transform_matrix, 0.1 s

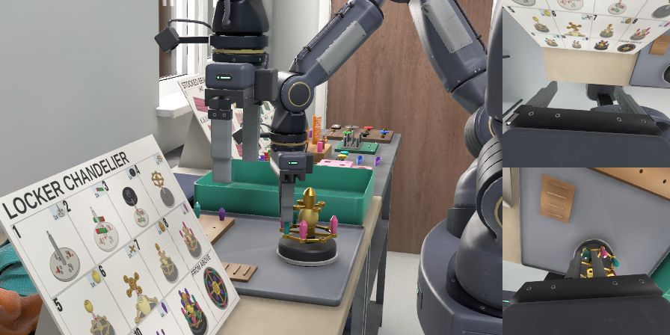R 427 -131 98, 0 0 -100, 38 -92 0, 18. L 400 280 281, 0 0 -100, 0 -100 0, 110. Base. Camera 167 1071 461, 26 -94 -22, -96 -27 2
right matrix: 0.923 0.384 0.002 0.427 0.384 -0.923 0.001 -0.131 0.002 0.000 -1.000 0.098; gripper: 0.018
left matrix: 1.000 0.000 -0.002 0.400 0.000 -1.000 -0.001 0.280 -0.002 0.001 -1.000 0.281; gripper: 0.110
base: 0.000 0.000 0.000

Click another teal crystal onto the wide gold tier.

right matrix: 0.923 0.384 0.001 0.449 0.384 -0.923 -0.001 -0.147 0.000 0.001 -1.000 0.120; gripper: 0.023
left matrix: 1.000 0.000 -0.002 0.400 0.000 -1.000 0.000 0.280 -0.002 0.000 -1.000 0.281
